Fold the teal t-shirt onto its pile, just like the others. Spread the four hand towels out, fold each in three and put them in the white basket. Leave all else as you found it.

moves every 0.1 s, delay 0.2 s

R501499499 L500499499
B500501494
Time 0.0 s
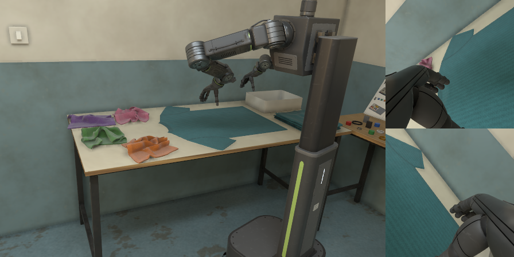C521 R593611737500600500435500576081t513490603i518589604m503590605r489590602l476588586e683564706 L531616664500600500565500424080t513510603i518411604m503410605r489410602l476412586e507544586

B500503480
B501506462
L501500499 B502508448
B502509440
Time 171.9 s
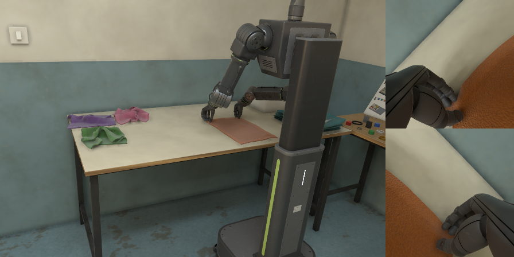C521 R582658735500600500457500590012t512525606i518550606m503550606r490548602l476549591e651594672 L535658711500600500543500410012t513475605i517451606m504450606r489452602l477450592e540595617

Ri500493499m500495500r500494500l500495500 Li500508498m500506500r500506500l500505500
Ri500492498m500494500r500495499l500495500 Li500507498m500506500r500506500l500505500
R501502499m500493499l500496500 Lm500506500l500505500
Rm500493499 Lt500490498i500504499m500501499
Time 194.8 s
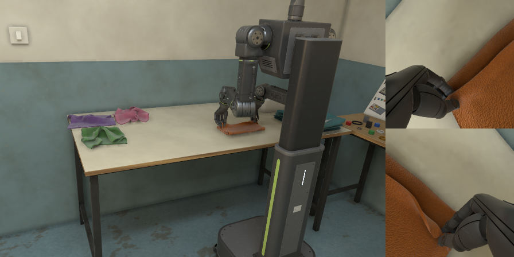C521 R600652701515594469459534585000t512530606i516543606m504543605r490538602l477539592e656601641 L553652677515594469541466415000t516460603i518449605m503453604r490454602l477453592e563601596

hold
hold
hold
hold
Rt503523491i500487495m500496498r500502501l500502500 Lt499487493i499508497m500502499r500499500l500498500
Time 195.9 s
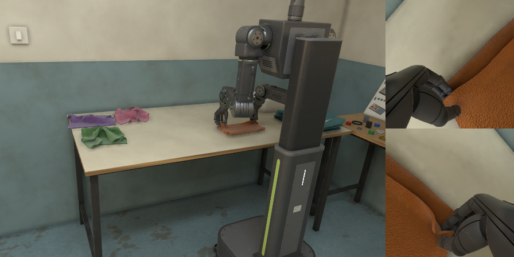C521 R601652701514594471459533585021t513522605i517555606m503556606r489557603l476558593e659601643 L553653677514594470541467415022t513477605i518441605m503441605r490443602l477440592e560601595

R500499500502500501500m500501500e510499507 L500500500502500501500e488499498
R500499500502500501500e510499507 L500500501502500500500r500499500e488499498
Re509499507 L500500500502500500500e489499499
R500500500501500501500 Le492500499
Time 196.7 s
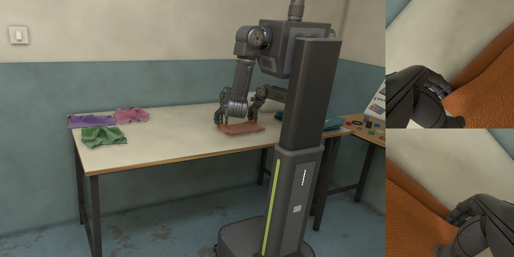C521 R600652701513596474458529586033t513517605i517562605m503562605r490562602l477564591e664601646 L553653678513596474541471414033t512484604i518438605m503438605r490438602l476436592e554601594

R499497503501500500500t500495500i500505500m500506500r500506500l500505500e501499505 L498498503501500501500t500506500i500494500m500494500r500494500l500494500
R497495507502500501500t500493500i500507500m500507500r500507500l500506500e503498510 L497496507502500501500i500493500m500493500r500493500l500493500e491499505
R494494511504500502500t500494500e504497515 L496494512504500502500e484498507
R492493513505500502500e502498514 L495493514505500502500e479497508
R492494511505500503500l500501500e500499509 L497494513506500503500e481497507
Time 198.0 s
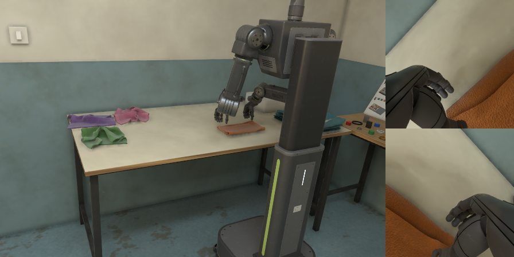C521 R594650706507599485457516589046t513510605i517569605m503569605r490569602l477571591e665600653 L554650687507599485543483411045t512489604i518431605m503431605r490431602l476429592e546600598

hold
hold
hold
R501506498 L501506498
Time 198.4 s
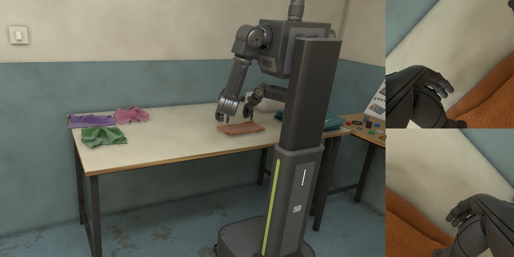C521 R593650706506599486457516589046t513510605i517569605m503569605r490569602l477571591e665600653 L555650687507599486543484411045t512489604i518431605m503431605r490431602l476429592e545600598

R501512497 L501512496
R501517496 L502517496
R501518497 L502518496
R501516498 L502516497
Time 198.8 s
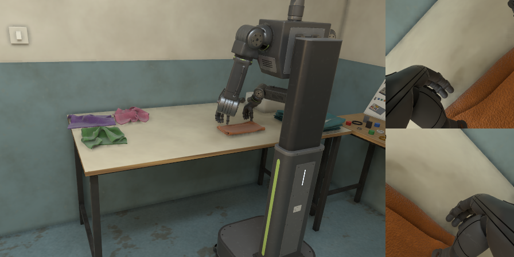C521 R593653706506599486457516589046t513510605i517569605m503569605r490569602l477571591e665600652 L555653687507599486543484411045t512489604i518431605m503431605r490431602l476429592e546600598

R501513499 L501513498
R500509499 L500509499
L500505499
R500502499
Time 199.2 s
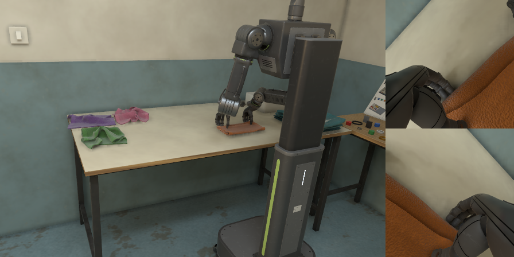C521 R593658706507599486457516589046t513510605i517569605m503569605r490569602l477571591e664600652 L556657686507599486543484411045t512490604i518432605m503431605r490431602l476429592e547600598

hold
Lt501500501
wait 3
Rt500505500i500495500m500495500r500495500l500494500 Lt501496500i500505500m500505500r500505500l501503500
hold
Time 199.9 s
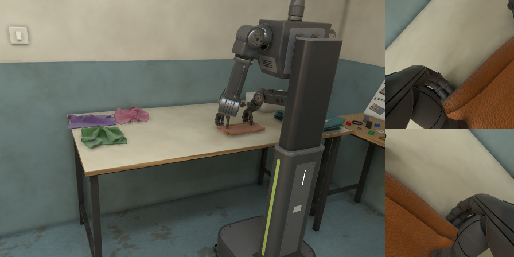C521 R593658705506599486457516589046t512510605i517568605m503568605r490569602l477571591e664600652 L555658686507599486543485411045t512490605i518432605m503431605r490431602l476429592e547600598

Rt500505500i500495500m500495500r500495500l500494500 Lm500505500r500505500l500503499
Rt500505500i500496500m500495500r500495500l500494500 Lt500496499i500505500m500505500r500505500l500503499
Ri500496500m500495500r500495500l500494500 Li500505500m500505500r500506500l500503500
Rt500505500i500496500m500495500r500495500l500494500 Lt500495500i500505500m500505500r500506500l500506500
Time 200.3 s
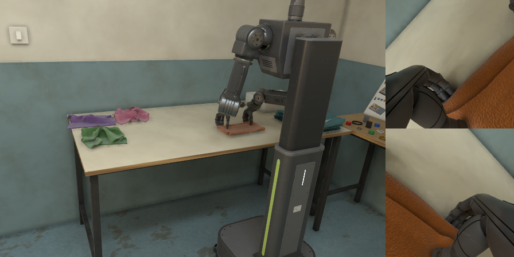C521 R593658705507599485457516589038t512512605i517563605m503562605r490563602l477563591e664600652 L556658686507599486543485411039t512489605i518437605m503437605r490437602l477434592e547600598

Rt500506500i500496500m500495500r500495500l500495500 Lt501495500i500505500m500505500r500506500
Ri500496500m500495500r500495500l500495500 Lt501494500i500505500m500505500r500506500l500505500
Rt500507499i500496500m500495500r500494500l500495500 Li500505500m500505500r500506500l500505500
Rt500507499i500496500m500495500r500494500l500495500 Lt501494500i500505500m500505500r500506500l500505500
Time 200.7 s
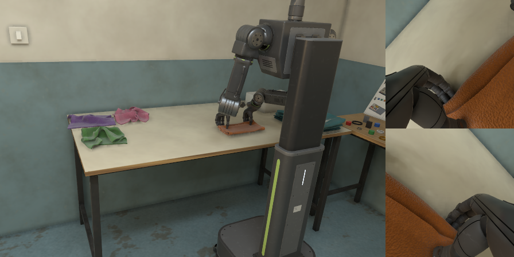C521 R593658705507599485457516589030t512515605i517558605m503556605r490556602l477556591e664600652 L556658686507599486543484411032t512488605i518443605m503443605r490445603l477439592e547600598

Rt500507500i500496500m500495500r500494500l500495500 Lt500498500i500505500m500505500r500506499l500505500
Ri500496500m500495500r500494500l500495500 Li500505500m500505500r500506499l500505500
Rt500506500i500496500m500495500r500494500l500495500 Li500505500m500505500r500506500l500505500
Rt500508499i500496500m500495500r500494500l500495500 Li500505500m500505500r500505500l500505500
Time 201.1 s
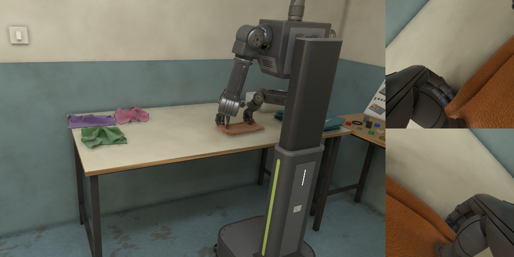C521 R593658705507599485457516589021t512519605i517553605m503550605r490549603l477550592e664600652 L556658686507599486543484411026t512488605i518449605m503449605r489451602l477446592e547600598

Rt500504499i500495500m500494500r500494500l500495500 Li500506500m500505500r500505500l500505500
Ri500495500m500494499r500494499l500495500 Li500506500m500506500r500506499l500505500
Ri500494500m500493499r500494499l501495500 Li500506500m500506500r500506500l500505500
Ri500494500m500493499 Li500507498m500506499l500505500
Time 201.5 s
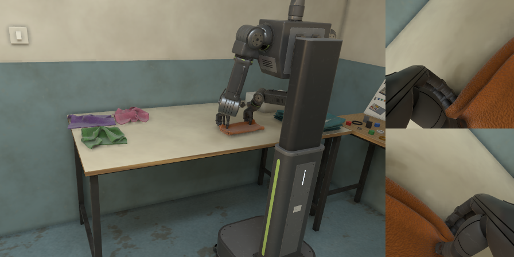C521 R593658705506599485457516589015t512519605i517549606m503545606r489542603l476544592e664600652 L556658686507599486543484411021t512488605i518455606m503455606r489457602l477452592e547600598

Ri500493499 Lt501490500i499504499m500502499l500507500
Ri500492498l500499500 Lt501479497i499507498m501504498
Rt501509499i500495498m501496498 Lt502470493i499510495m501507496
Rt502519496i499491497m501494497 Lt503467491i498513494m501509496
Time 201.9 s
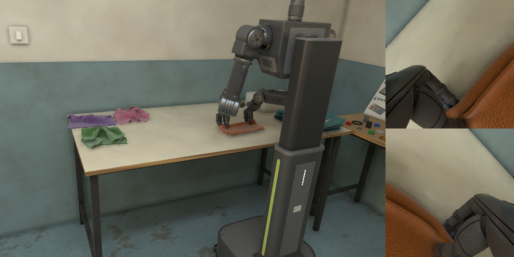C521 R593658706506599485457516589013t512517605i518544606m502541607r489538602l477540592e664600652 L556658686507599486543484411015t512487605i517460605m503458606r489461603l476459592e547600598

Rt503528492i498488495m501491496
Rt503531490i498485494m501490495 Li500513494
L500502499t501471491i498513494m500509496
Rt502528490i500486493 Lt501471490
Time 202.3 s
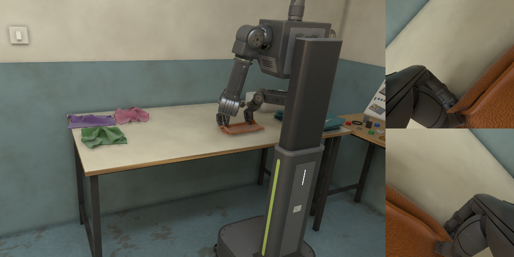C521 R593658705506599485457516589008t513521605i516542605m502541607r489539602l477540592e664600652 L556658686507599486543484411008t514481605i519461604m505459606r489461603l476461592e547600598

Rt501528490i498486494
Rt501529490
hold
hold
R501495499502500500500 L500496498502500501500
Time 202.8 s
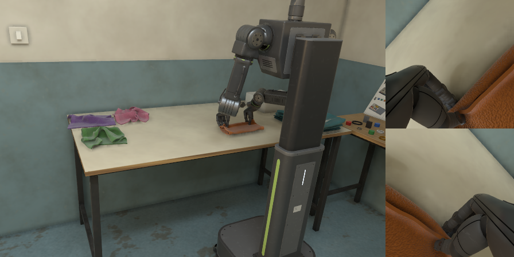C521 R593658705507599485457516589007t515522605i518541605m507541607r489539602l477540592e664600652 L556658686507599486542484411007t514481605i517461604m507460606r489461603l476461592e547600598

R502489498504500501500 L501490497503500502500
R502481496506500502500 L501482496505500503500
R503476494507500503500 L502476494507500503500
R504472492508500504500i498486493 L503472492508500504500
R505473491508500504500 L503472491508500504500
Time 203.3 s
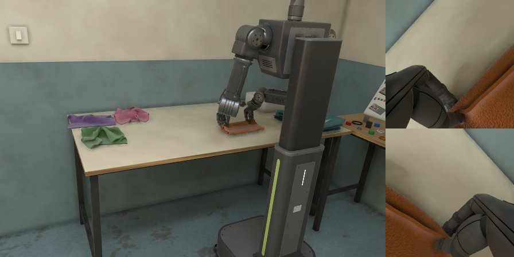C521 R593654705505599489457512589006t515523605i518541605m507541607r489539602l477540592e667600650 L556654686505599489543488410006t514480605i517461604m507460606r489461603l476461592e547600595

R505476491507500504500 L503476492507499503500
R504482493506500503500 L503482492506499502500
R503488495 L502489495
L501494497502500501500
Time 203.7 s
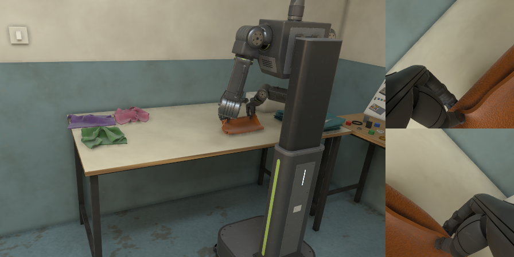C521 R595646703501600498456502590006t515523605i518542605m507542607r489539602l477540592e671600645 L557646684501600497543497410006t514480605i517461604m507460606r489461603l476461592e547600590

hold
L500499499
hold
hold
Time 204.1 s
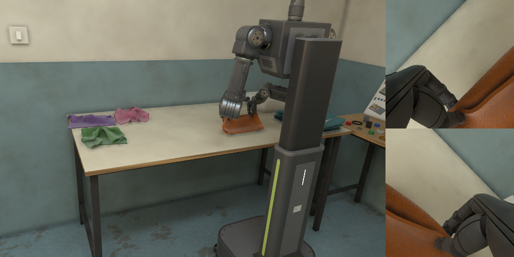C521 R595644702500600500456500590006t515524605i518542605m507542607r489539602l477540592e672599645 L557644683500600500544500410006t514480605i517461604m507460606r489461603l476461592e547600588

R501490497502500501500 L501490497502500501500
R502480495504500502500 L501479496504500502500e496499495
R503467494506500503500e510498496 L502467495506500503500e495499493
R504459494507501503500e510498496 L502459495507500503500
R503454495508501504500 L502455496508500504500e502499492
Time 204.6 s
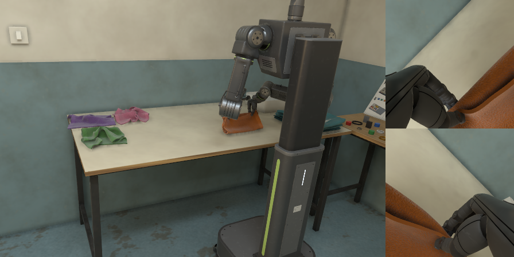C521 R595639701498600503456496590006t515524605i518542605m507542607r489539602l477540592e674599643 L557639682498600503543504410006t514479604i517461604m507460606r489461603l476461592e547600587

R502454497509500504500 L501454497509500504500e514501491
R501456500509500504500 L500456500509500504500e522503493
R500457504509500504500 L499457504509500504500e518503498
R498458510509500504500 L498459510509500504500
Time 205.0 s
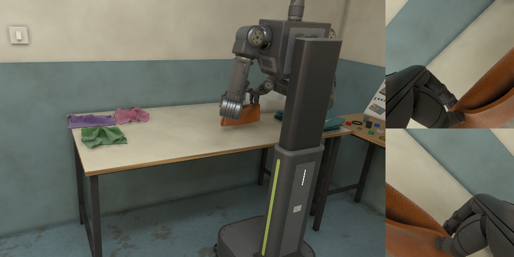C521 R596624701494599512457486589006t516524605i518542606m507542607r489539602l477540592e676599643 L558624682494599512543514411006t515479604i517461605m507460606r489461603l476461592e549600584

R496460517509500504500 L496460516509500504500
R495462523509500504500 L494461523509500504500
R494462529509500504500 L492462529509500504500
R493464535509500504500 L492463535509500504500
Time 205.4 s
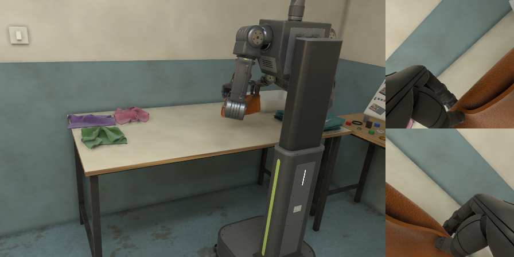C521 R595611705489597522458476587006t516524605i518543606m507542608r489539602l477540592e674599646 L557611687490597522542524413006t515479604i517460605m507460607r489461603l476461592e552601588

R492465538509500504500 L491466538508500504500
R492471535507500503500 L492471535507500504500
R493478529506500503500 L493478529506500503500
R496486518 L495486518
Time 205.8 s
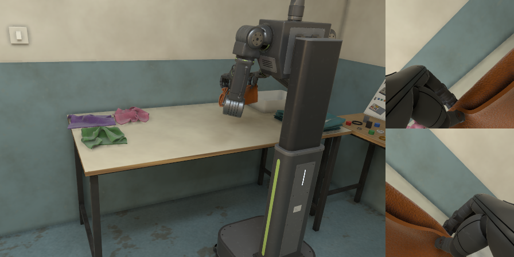C521 R592600717485594530459466585006t516525605i518543606m507542608r489539603l477540592e670599655 L553600699485594530541533415006t515478604i517460605m507459607r489461603l476461592e552601600

R498493509
L499497502
Lm497509495
hold
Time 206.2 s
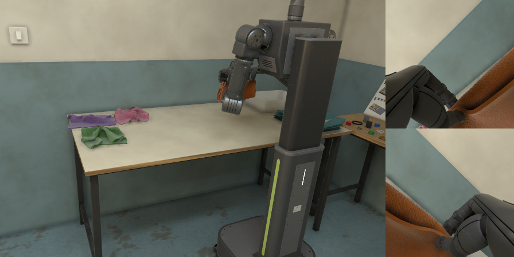C521 R590596722484593533460463584006t516525605i518543606m507542608r489539603l477540592e668598658 L552596704484593533540537416006t515478604i517460605m507459607r489461603l476461592e551600605

hold
hold
hold
hold
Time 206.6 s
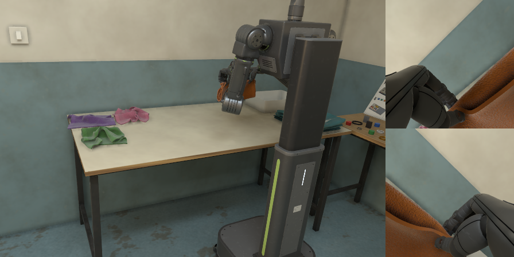C521 R590597723484593533460463584006t516525605i518543606m507542608r489539603l477540592e668598658 L552597704484593533540537416006t515478604i517460605m507459607r489461603l476461592e551600605

hold
hold
hold
hold
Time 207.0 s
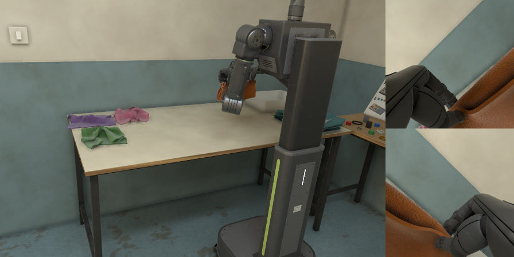C521 R590597722484593533460463584006t516525605i518543606m507542608r489539603l477540592e668598658 L552597704484593533540537416006t515478604i517460605m507459607r489461603l476461592e551600605

hold
B501498500
B503492500
B507482500
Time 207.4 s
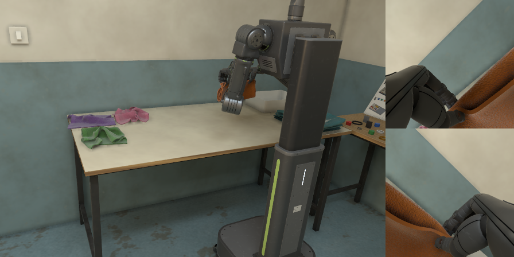C521 R590596723484593533460463584006t516525605i518543606m507542608r489539603l477540592e668598659 L552597704484593533540537416006t515478604i517460605m507459607r489461603l476461592e551600605

B511471500
B515461500
B519453500
B521447500
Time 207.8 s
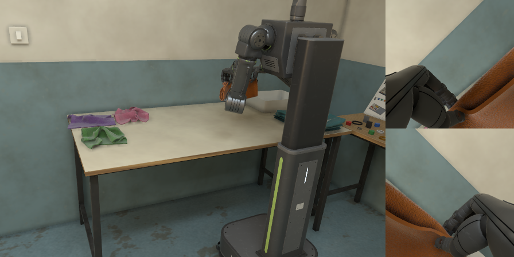C521 R598596731484593533460463584006t516525605i518543606m507542608r489539603l477540592e676598667 L560597712484593533540537416006t515478604i517460605m507459607r489461603l476461592e560600614

B523442500
B524438500
B525437500
B525437500
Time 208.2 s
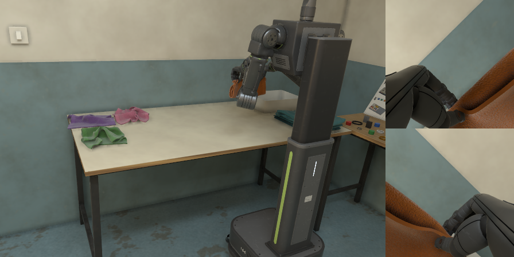C521 R616597750484593533460463584006t516525605i518543606m507542608r489539603l477540592e693598686 L578597732484593533540537416006t515478604i517460605m507459607r489461603l476461592e577600633

B525438500
B523442500
B521448500
R499498497 B518454500
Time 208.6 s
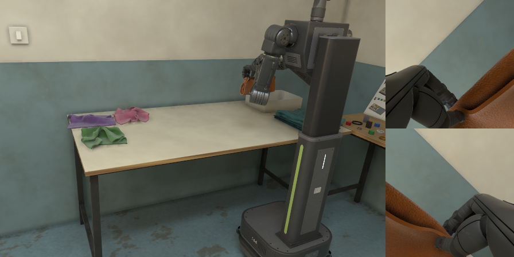C521 R636597771483593533460463584006t516525605i518543606m507542608r489539603l477540592e713598707 L597597753484593533540537416006t515478604i517460605m507459607r489461603l476461592e596600653

L497499496501500500500 B515462500
B511471500
B507482500
B503492500
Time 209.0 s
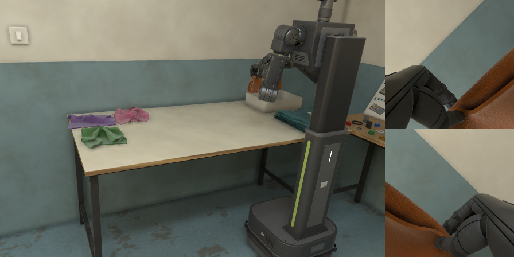C521 R648597784483593533460463584006t516525605i518543606m507542608r489539603l477540592e725598720 L610597766484593533540537416006t515478604i517460605m507459607r489461603l476461592e608600666

hold
hold
hold
hold
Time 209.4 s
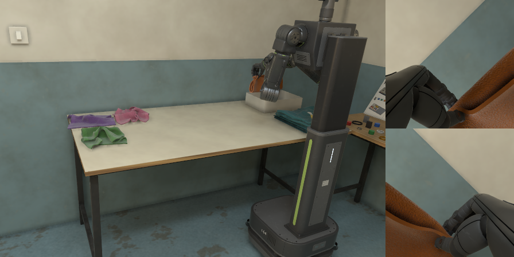C521 R649596785484593533460463584006t516525605i518543606m507542608r489539603l477540592e726598721 L610597766484593534540537416006t515478604i517460605m507459607r489461603l476461592e610600667

hold
hold
hold
hold
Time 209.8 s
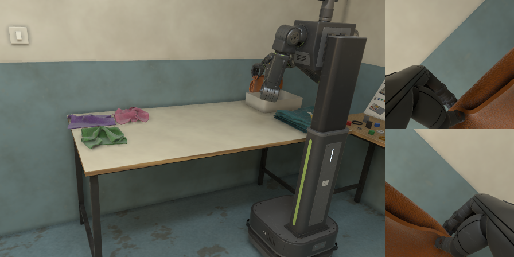C521 R649596786484593533460463584006t516525605i518543606m507542608r489539603l477540592e726598721 L611597767484593534540537416006t515478604i517460605m507459607r489461603l476461592e610600668

hold
hold
Le494499502
Le479496505
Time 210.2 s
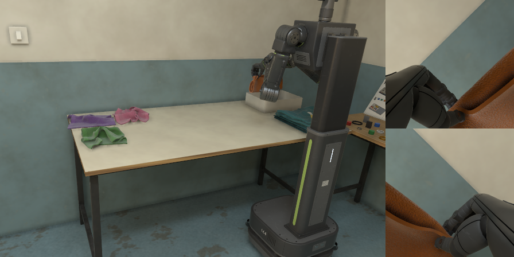C521 R649596785484593533460463584006t516525605i518543606m507542608r489539603l477540592e726598721 L611597767484593534540537416006t515478604i517460605m507459607r489461603l476461592e610600668

L500499499e464492508
Le455487511
Le462488510
hold
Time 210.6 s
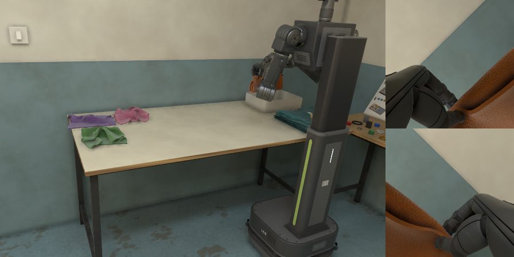C521 R649596785484593533460463584006t516525605i518543606m507542608r489539603l477540592e726598721 L611596767484593534540538416006t515478604i517460605m507459607r489461603l476461592e601598670

hold
hold
hold
hold
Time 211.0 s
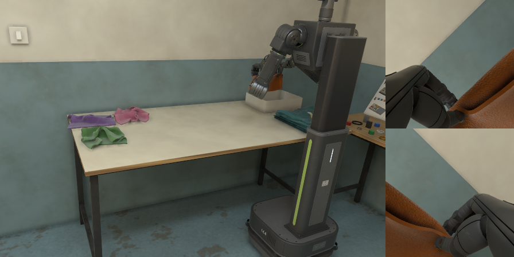C521 R649596785484593533460463584006t516525605i518543606m507542608r489539603l477540592e726598721 L611597767484593534540537416006t515478604i517460605m507459607r489461603l476461592e595596671

hold
R504499503 L503499503500505500500e502501500
R508499508 L507499507501510500500e504501500
R514499513 L513499513501516500500e499499503
R519499517 L517499517502520500500t500474491e493496507
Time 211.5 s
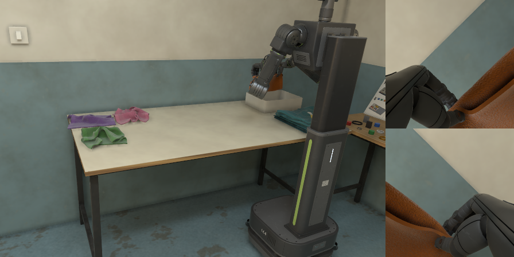C521 R650596786484593533460463584006t516525605i518543606m507542608r489539603l477540592e727598722 L612596768485593534537537415006t515478604i517460605m507459607r489461603l476461592e596596671

R523499519501500500500 L521499519502520501500
R525499520 L523499520502517501500
R526499520 L525499520501512500500
R528499520 L527499520501507500500e505495524
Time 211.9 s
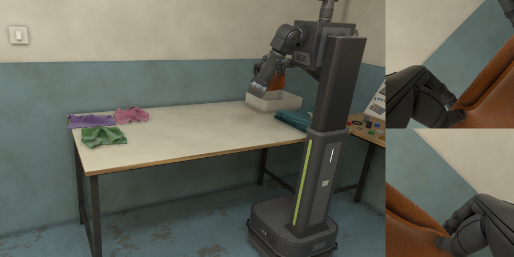C521 R656596793484593534460463584006t516525605i518543606m507543608r489539603l477540592e733596724 L618597774492592538518539410005t516477604i517459605m507459607r489461603l476461592e594595674

R530500521 L529499520e510495526
R531501521500500500500 L530500520
R532502521499500499500 L532501521500501499500
R533503521 L533502520499501499500
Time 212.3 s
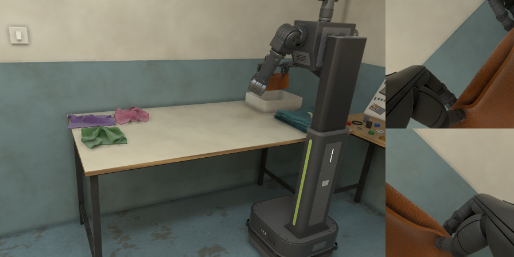C521 R665597800484593534459463583006t516525605i518543606m507543608r489539603l477540592e740593727 L627597781494592539513539409005t517477604i517459605m507460607r489462603l476461592e597594682

R534503521499501499500 L534503521
R535504520499501499500 L534503520498500499500
R531503517 L531503517
R525502514499500499500 L525502513499500499500
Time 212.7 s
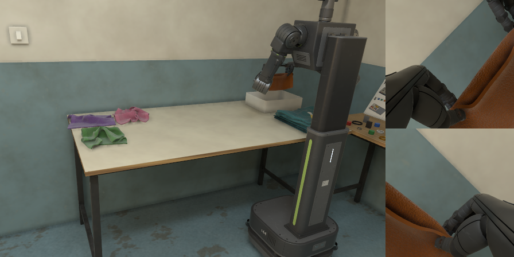C521 R676598807485594532459465584006t516525605i518543606m507543608r489539603l477540592e748589729 L637598789495593537512537408005t517477604i517459605m507460607r489462603l476461592e606593690

R516501508 L516501507
hold
R502500500500500500500
hold
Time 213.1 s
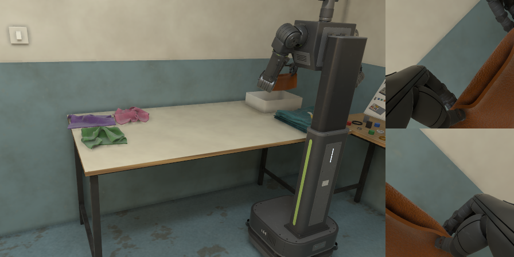C521 R682599811485594531459466585006t516525605i518543606m507542608r489539603l477540592e753586729 L644599792496593536513536408005t517477604i517459605m507460607r489462603l476461592e611592694

hold
hold
hold
hold
L499500498
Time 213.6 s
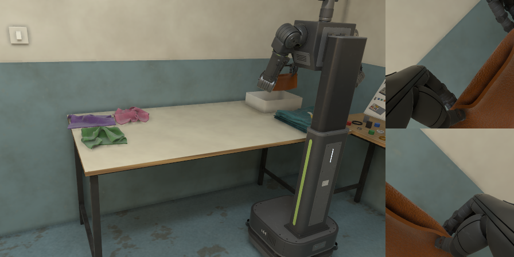C521 R682599811485594531459466585006t516525605i518543606m507542608r489539603l477540592e753585729 L644599793496593536513536408005t517477604i517459605m507460607r489462603l476461592e611592694

R499504498e501504501 L499504498e497504502
R499511498e501512501 L499511498e497512502
R499521498e500521501 L499520499e498520502
R499529498e499527499 L499528499e500526500
R499532499e499529498 L499532499e500528499
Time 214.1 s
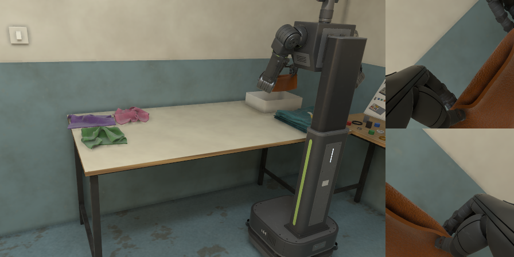C521 R682602811485594531459466585006t516525605i518543606m507542608r489539603l477540592e753588730 L644602792496593536513536408005t517477604i517459605m507460607r489462603l476461592e611595694

R499531498e499529499 L499531498e500528499
R500529498e499528499 L499529498e500528499
R500527498e499528500 L499527498e500527500
R500526499e499528500 L499526498e500527501
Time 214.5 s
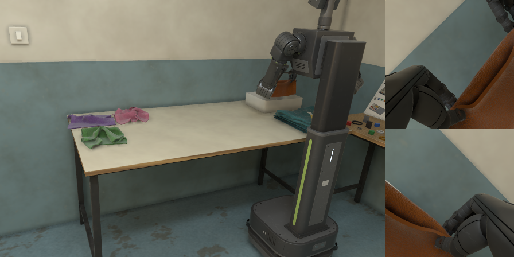C521 R682613811485594531459466585006t516525605i518543606m507542608r489539603l477540592e753598729 L644613793496593536513536408005t517477604i517459605m507460607r489462603l476461592e611604693

R499526499e499528501 L499526499e500527501
R499526499e499528501 L499526499e500527501
R499524498e500527502 L499524499e500527502
R499518498e500524503 L499518498e500524503
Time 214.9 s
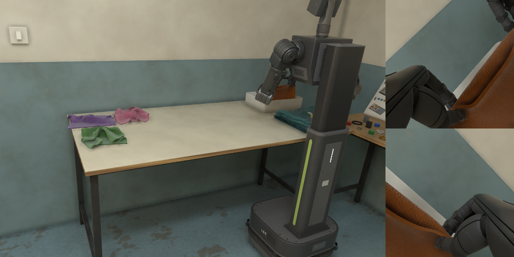C521 R682621811485594531459466585006t516525605i518543606m507542608r489539603l477540592e753607729 L644621793496593536513536408005t517477604i517459605m507460607r489462603l476461592e611613694

hold
hold
hold
hold
